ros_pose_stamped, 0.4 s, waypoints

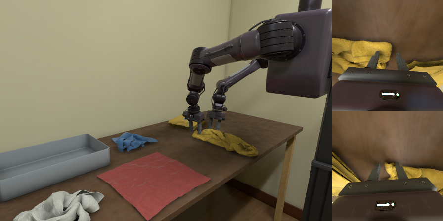R 538 -192 814, -1 21 -98, -100 -4 0, 44. L 558 -37 840, 1 -20 -98, 100 5 0, 47. Base. Camera -202 935 1271, 70 -67 -25, -69 -73 2
right_pose: {position: {x: 0.5376, y: -0.1918, z: 0.8141}, orientation: {x: -0.718, y: 0.688, z: 0.076, w: 0.072}}
right_gripper: {position: 0.0435}
left_pose: {position: {x: 0.5579, y: -0.0366, z: 0.8396}, orientation: {x: 0.686, y: 0.720, z: -0.071, w: 0.073}}
left_gripper: {position: 0.0472}
base: {forward: 0.0000, left: 0.0000, turn_left: 0.000}

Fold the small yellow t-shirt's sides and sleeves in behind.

right_pose: {position: {x: 0.5374, y: -0.1919, z: 0.8125}, orientation: {x: -0.718, y: 0.688, z: 0.075, w: 0.073}}
right_gripper: {position: 0.0265}
left_pose: {position: {x: 0.5564, y: -0.0368, z: 0.8363}, orientation: {x: 0.686, y: 0.720, z: -0.069, w: 0.075}}
left_gripper: {position: 0.0272}
base: {forward: -0.0004, left: 0.0001, turn_left: 0.000}
